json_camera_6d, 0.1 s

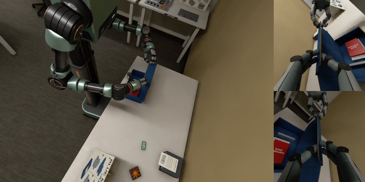R 49 -69 847, 62 -32 72, 71 -16 -69, 1, tips 0 -10 146, 12 7 146, -12 10 147. L 101 -207 934, 12 99 -10, -71 16 69, 2, tips 0 10 145, 12 -7 147, -12 -10 147. Base. Camera 1753, 14 -49 -86
{"right": {"position": [0.049, -0.069, 0.847], "rotation": [-0.336, -0.934, -0.125, 0.709, -0.163, -0.686], "gripper": 0.001, "thumb": [0.000, -0.010, 0.146], "index": [0.012, 0.007, 0.146], "middle": [-0.012, 0.010, 0.147]}, "left": {"position": [0.101, -0.207, 0.934], "rotation": [-0.696, 0.014, -0.718, -0.708, 0.155, 0.689], "gripper": 0.002, "thumb": [0.000, 0.010, 0.145], "index": [0.012, -0.007, 0.147], "middle": [-0.012, -0.010, 0.147]}, "base": [0.000, 0.000, 0.000]}

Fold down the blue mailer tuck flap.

{"right": {"position": [0.052, -0.067, 0.848], "rotation": [-0.335, -0.934, -0.126, 0.710, -0.162, -0.685], "gripper": 0.009, "thumb": [0.000, -0.015, 0.145], "index": [0.012, 0.013, 0.145], "middle": [-0.012, 0.016, 0.147]}, "left": {"position": [0.104, -0.206, 0.935], "rotation": [-0.694, 0.013, -0.720, -0.710, 0.153, 0.687], "gripper": 0.009, "thumb": [0.000, 0.015, 0.145], "index": [0.012, -0.013, 0.146], "middle": [-0.012, -0.016, 0.147]}, "base": [0.000, 0.000, 0.000]}
